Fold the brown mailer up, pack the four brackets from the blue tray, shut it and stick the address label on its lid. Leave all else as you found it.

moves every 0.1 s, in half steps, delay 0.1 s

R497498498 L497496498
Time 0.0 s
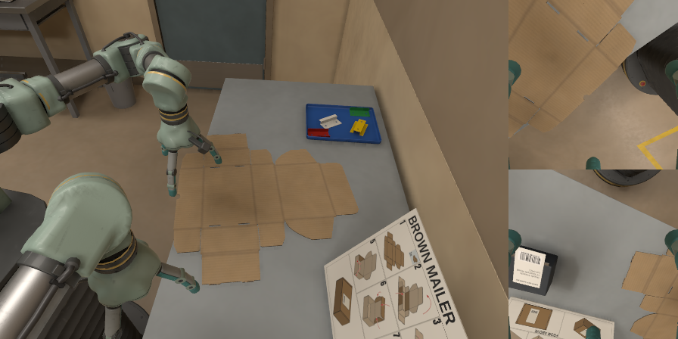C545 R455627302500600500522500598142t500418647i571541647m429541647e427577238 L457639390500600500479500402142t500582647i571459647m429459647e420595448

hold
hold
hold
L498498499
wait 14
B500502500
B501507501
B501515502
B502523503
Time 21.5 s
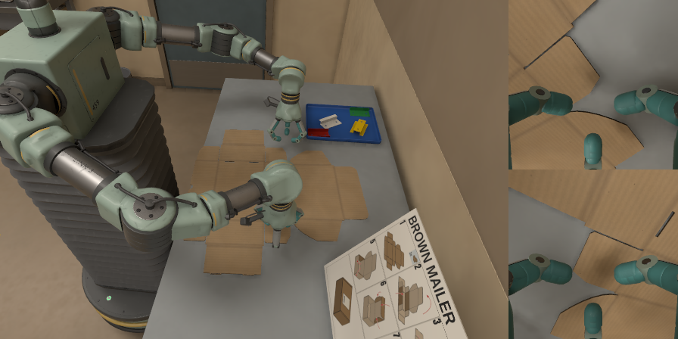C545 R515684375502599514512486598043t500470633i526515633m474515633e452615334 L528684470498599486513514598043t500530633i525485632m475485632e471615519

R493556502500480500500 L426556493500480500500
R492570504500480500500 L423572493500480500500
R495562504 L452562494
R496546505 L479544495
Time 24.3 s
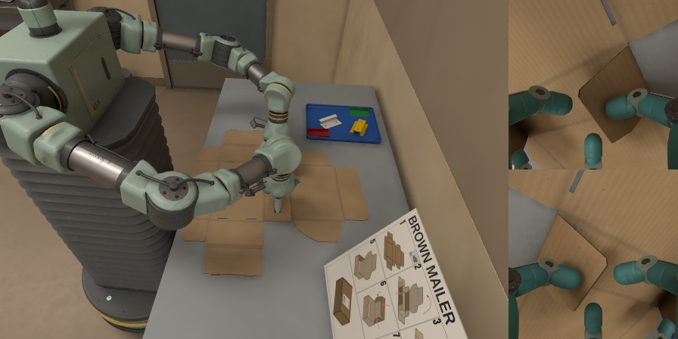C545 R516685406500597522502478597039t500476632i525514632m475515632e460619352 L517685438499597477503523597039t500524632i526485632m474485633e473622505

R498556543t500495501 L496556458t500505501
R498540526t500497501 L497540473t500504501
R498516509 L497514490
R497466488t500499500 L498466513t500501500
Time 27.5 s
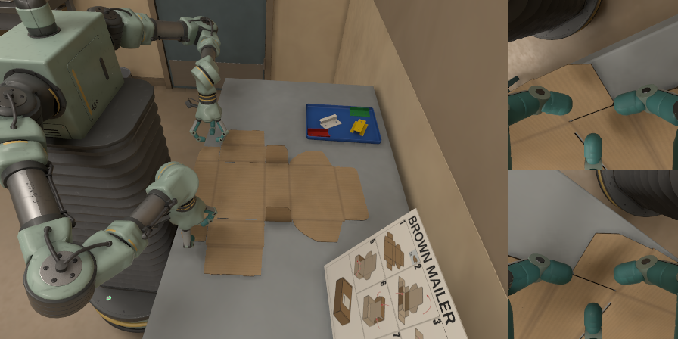C545 R458686375500599514502486599043t500470632i525514632m475515632e424617306 L461686472499599486503514599043t500530633i526485632m474485633e450622550

R498520503 L499520494
R499542504 L498544489
R498556506 L498556489
R498554506 L499554492
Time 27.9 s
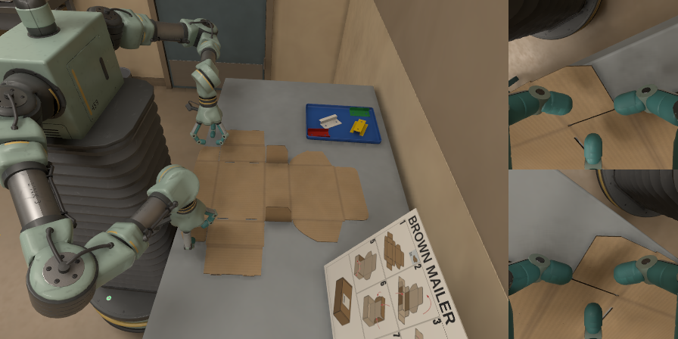C545 R458691376500599514503486599043t500470632i525514632m475515632e424620307 L461691471499599486503514599043t500530633i526485632m474485633e450626548

R498542506 L499542494
R497532508 L496532495
R499520512 L497520488
R499512519 L497510480
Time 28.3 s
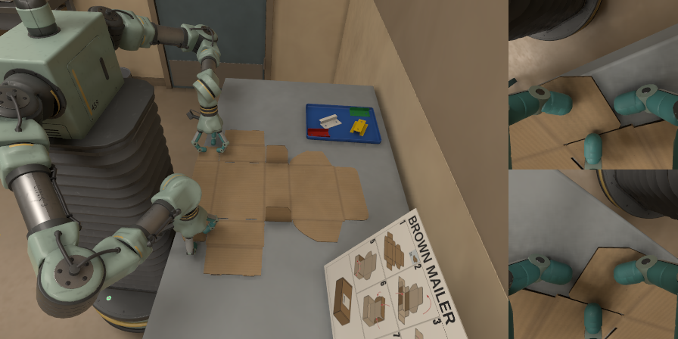C545 R458697377500599514503486599042t500471631i525514632m475515632e424623309 L461697470500599486503514599043t500529632i526485632m474485633e450629547

R498506523 L498506476
R499504524t500499502 L498506476t500501502
R499504519 L499504482
R500502517t500500503 L497502483497502500500t500499503
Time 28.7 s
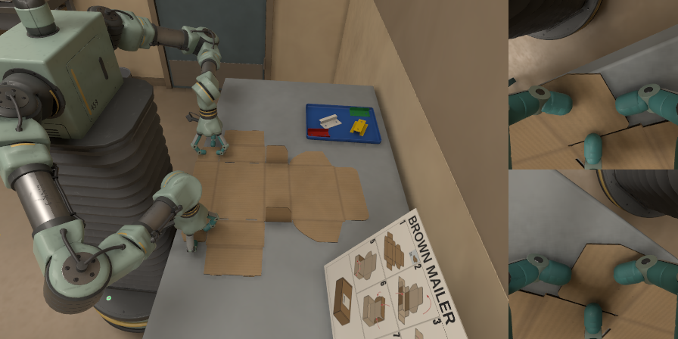C545 R458697380501599513503487599044t500468631i525514632m475515632e427624311 L460697467500599487502513599045t500533631i526485632m474485633e452630544

R498496513513498499500t500503502 L498496486487502501500
R499486512523498499500t500504502 L498488489477502501500t500495502
R497478510530498500500t500506502 L499480492470502500500t500493501
R497470510533500499500t500508500 L497472490467502501500t500491500e460492548
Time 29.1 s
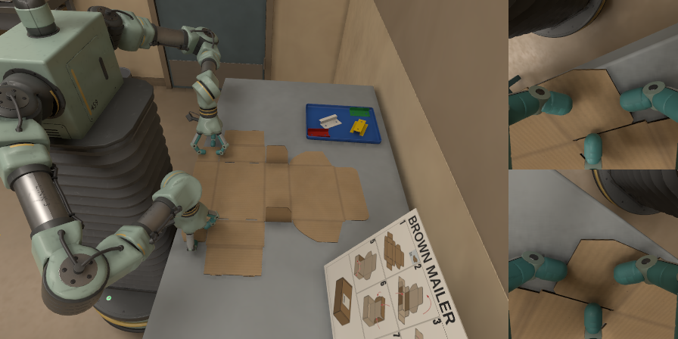C545 R458695380501598520503480598047t500464635i525514632m475515632e424624309 L460695466499598480503520598047t500536635i526485632m474485633e449630547

R498462513531500498500t500510499 L498460486467500501500t500489499
R499450519530500497500t500513496e472482477 L499450482470500500500t500487497
R497442530521498498500t500515495 L497442470478500499500t500485495
R498440546t500517493 L496438455t500482493
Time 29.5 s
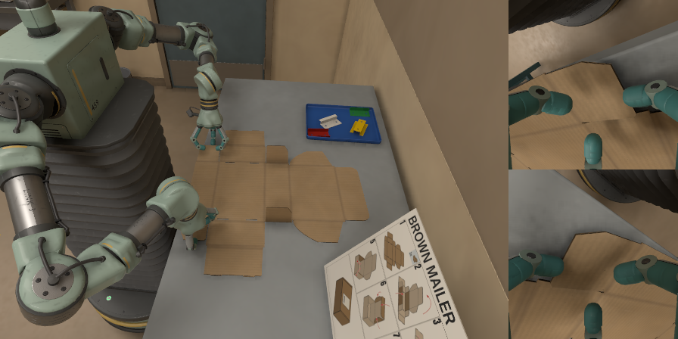C545 R458689381502594534503466594050t500460638i525514632m475515632e418621304 L461689465499594466502534594050t500540638i526485632m474485633e444628553

R499446566506498499500t500520491 L496446435494502498500t500479491
R499460586500498500500t500522491 L494458416501504498500t500477490
R498482600493496500500t500522492 L495480399507504500500t500477491
R501506600486498502500 L496504398514502501500t500487498
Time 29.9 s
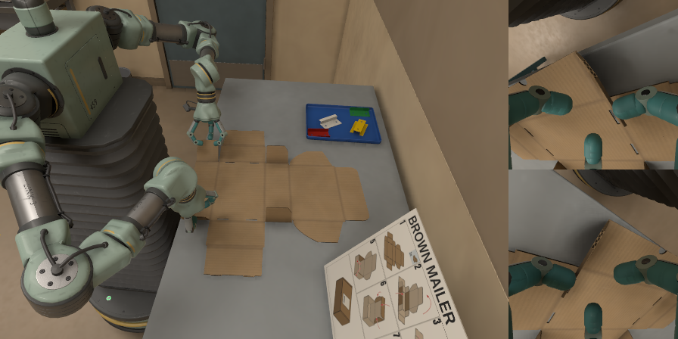C545 R458680392502595532502468595034t500484623i525514632m475515632e427620310 L460680455499595467503533594035t500517623i526485632m474485633e454627544

R500516592482500501500t500499505 L494516406517500500500t500499504
R499520589483500500500t500496505 L492522412516500499500t500505505e562512379
R495530581486500499500t500494505 L491532421514500498500t500507505
R495542574490500500500t500492504 L492542430t500509505
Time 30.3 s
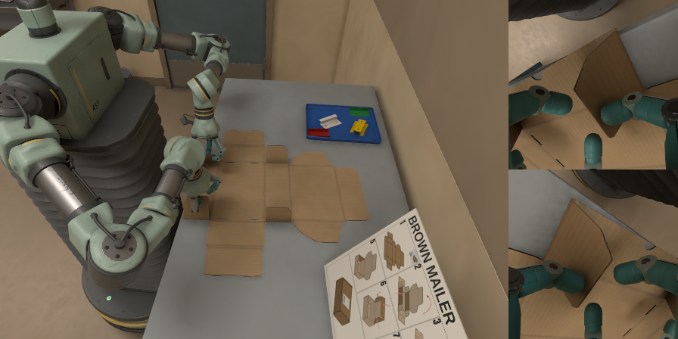C545 R459684406501597523502477597036t500480630i525514632m475515632e442625324 L460684441499597477503523597036t500520629i526485632m474485633e464630524

R497552558t500492503 L496552445506500499500t500509504
R498554543t500493502 L498554459t500508503
R499540524t500495502 L498542476t500506502
R498516509t500496501 L498516489t500504501
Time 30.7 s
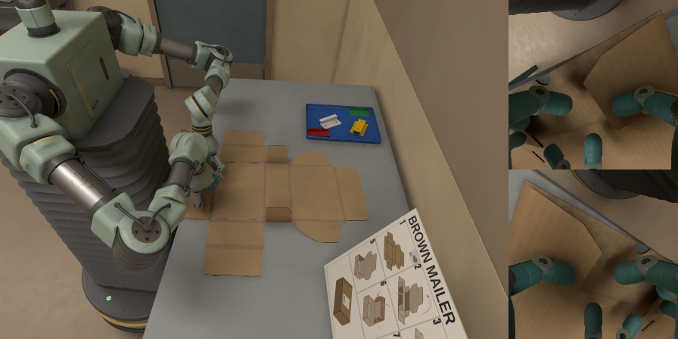C545 R459693414500598521503479598042t500471633i525514632m475515632e445631333 L459693433499598479503521598043t500529633i526485632m474485633e465635515

R498468489t500497501e504474488 L499468512
R498428469 L497428530
R499408454498500499500 L500408547501500498500t500501500
R495412449496500499500 L499410552503500500500
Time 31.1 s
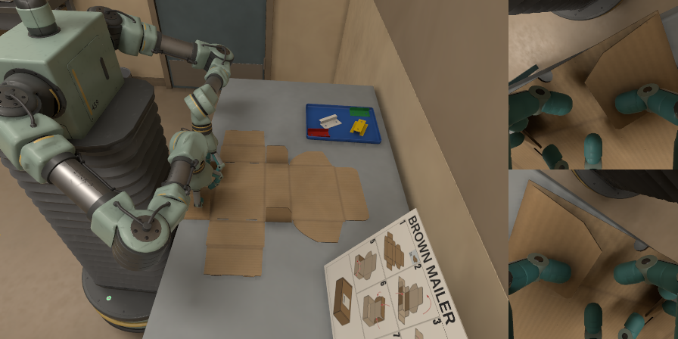C545 R459685410501598521503479598044t500469634i525514632m475515632e446625329 L460685436499598479503521598044t500531633i526485632m474485633e467630518

R495420449493500500500t500501499 L498420553506500499500t500499499
R497424450t500502499 L499424552507500500500t500498499
R499418454 L500418547
R497416460 L500416540
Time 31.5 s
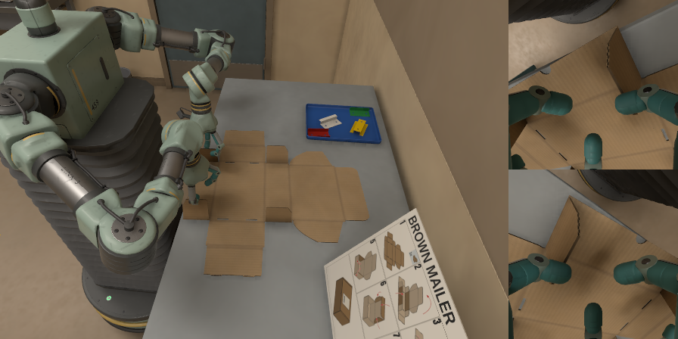C545 R459673402501598518503482598043t500470633i525514632m475515632e444615323 L460673445500598482503518598043t500530632i526485632m474485633e468621524

R497434473 L498434526
L497462515
hold
hold
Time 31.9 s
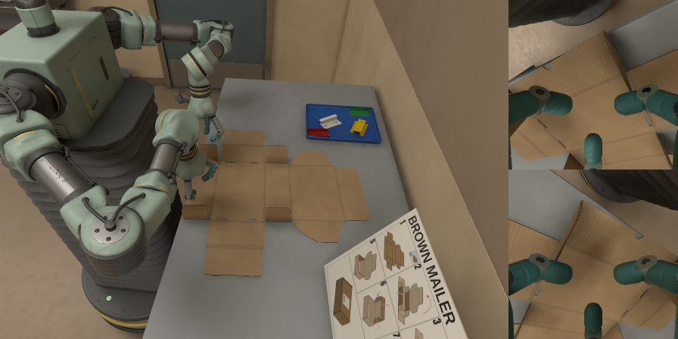C545 R458665399501598518503482598043t500470633i525514632m475515632e443610320 L460664448500598483503517598043t500530632i526485632m474485633e468615527

hold
hold
R497496500t500498502i502501502m498501502
Rt500488509i511507510m489507510
Rt500473514i528516515m472516515
